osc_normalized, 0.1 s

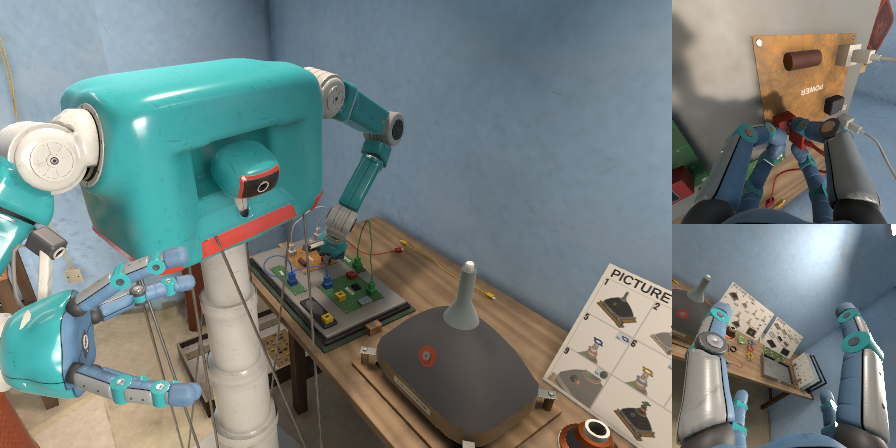R 440 -319 537, 53 84 -7, 85 -53 1, 126, tips 0 -73 123, 72 0 123, 0 72 123, -72 0 123. L -73 405 65, -48 25 -84, -81 -49 31, 13, tips 0 20 124, 5 0 117, 0 -7 118, -20 0 123. Base. Camera 742 -454 801, -59 65 -47, 74 67 0

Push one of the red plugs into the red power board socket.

[0.000, 0.000, 0.000, 0.000, 0.000, 0.000, -1.00, 0.000, 0.000, 0.000, 0.000, 0.000, 0.000, 0.000, 0.000, 0.000, 0.000, 0.000, 0.000, 0.005, -0.003, 0.000, 0.000, 0.000, 0.000, 1.00, 0.000, -0.019, -0.013, -0.019, 0.000, -0.019, 0.000, 0.019, -0.019, 0.025, 0.000, -0.025, 0.000, 0.000, 0.000]
